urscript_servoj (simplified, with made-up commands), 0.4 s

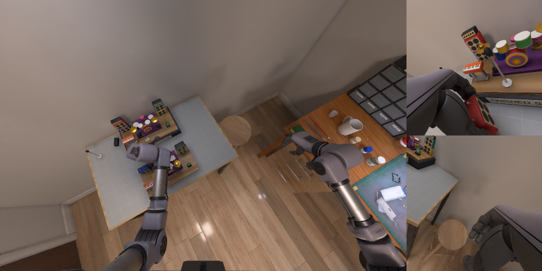R joints -15 50 120 47 -58 1, 420 -392 1030, 0 0 -100, 93 37 0, 30, tips 15 24 124, 22 69 125, 5 69 125, -11 40 66, -27 38 59. L joints -1 -8 93 -42 -78 70, 423 315 920, -1 0 -100, -38 -93 0, 51, tips 15 -9 124, 23 -75 125, 5 -75 125, -12 -42 56, -28 -39 52. Torso joints 780. Base. Head 0 69. Camera 216 0 1707, 36 0 -93, 0 -100 0
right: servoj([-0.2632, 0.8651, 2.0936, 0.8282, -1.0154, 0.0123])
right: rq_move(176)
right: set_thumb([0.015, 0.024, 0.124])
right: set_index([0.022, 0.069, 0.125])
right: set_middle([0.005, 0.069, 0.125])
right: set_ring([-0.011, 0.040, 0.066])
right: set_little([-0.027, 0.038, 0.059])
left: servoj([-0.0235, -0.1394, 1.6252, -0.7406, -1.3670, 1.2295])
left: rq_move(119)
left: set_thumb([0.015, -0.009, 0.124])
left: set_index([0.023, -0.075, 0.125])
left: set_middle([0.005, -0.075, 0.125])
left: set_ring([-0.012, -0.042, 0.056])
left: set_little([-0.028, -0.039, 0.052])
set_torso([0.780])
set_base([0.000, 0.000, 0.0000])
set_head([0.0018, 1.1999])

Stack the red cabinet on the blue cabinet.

right: servoj([-0.2635, 0.8639, 2.0940, 0.8260, -1.0151, 0.0124])
right: set_middle([0.005, 0.068, 0.126])
right: set_little([-0.027, 0.037, 0.059])
left: servoj([-0.1918, -0.0425, 1.8635, -0.4290, -1.1487, 0.6730])
left: rq_move(159)
left: set_thumb([0.015, -0.023, 0.123])
left: set_index([0.022, -0.068, 0.124])
left: set_middle([0.005, -0.067, 0.124])
left: set_ring([-0.012, -0.043, 0.056])
left: set_little([-0.028, -0.040, 0.051])
set_base([0.000, 0.000, 0.0002])
